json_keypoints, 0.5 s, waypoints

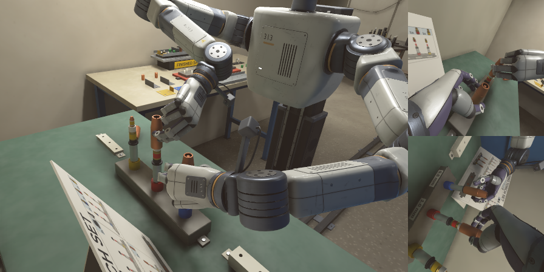R 572 15 203, 67 -46 -58, 48 87 -13, 20, tips 13 28 124, 23 63 124, 5 62 125, -10 43 56, -22 42 51. L 579 132 159, -54 -65 -53, -77 64 -1, 38, tips 15 -20 124, 24 -73 125, 6 -73 125, -10 -41 66, -21 -39 60. Base. Camera 879 488 502, -60 -64 -48, -75 66 7
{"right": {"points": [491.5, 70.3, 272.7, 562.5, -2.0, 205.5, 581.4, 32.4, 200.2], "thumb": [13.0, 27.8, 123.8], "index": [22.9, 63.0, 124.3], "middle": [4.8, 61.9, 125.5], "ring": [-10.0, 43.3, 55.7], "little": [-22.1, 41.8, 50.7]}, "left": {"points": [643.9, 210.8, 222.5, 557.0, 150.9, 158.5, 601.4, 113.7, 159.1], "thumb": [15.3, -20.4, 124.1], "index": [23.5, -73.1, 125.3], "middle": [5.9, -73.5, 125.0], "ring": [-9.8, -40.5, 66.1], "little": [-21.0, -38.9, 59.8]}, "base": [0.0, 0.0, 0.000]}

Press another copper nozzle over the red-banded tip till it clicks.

{"right": {"points": [490.5, 70.1, 231.7, 565.4, 4.5, 163.6, 577.0, 25.7, 160.4], "thumb": [19.0, 65.8, 106.8], "index": [20.7, 47.6, 118.7], "middle": [5.0, 39.1, 113.0], "ring": [-10.1, 43.5, 55.7], "little": [-21.3, 41.0, 51.4]}, "left": {"points": [643.8, 210.7, 222.6, 556.9, 150.8, 158.6, 601.3, 113.7, 159.3], "thumb": [15.1, -20.5, 124.1], "index": [23.6, -73.7, 125.3], "middle": [5.6, -72.9, 125.0], "ring": [-9.9, -40.6, 66.1], "little": [-20.7, -38.8, 59.8]}, "base": [-0.1, 0.0, 0.000]}
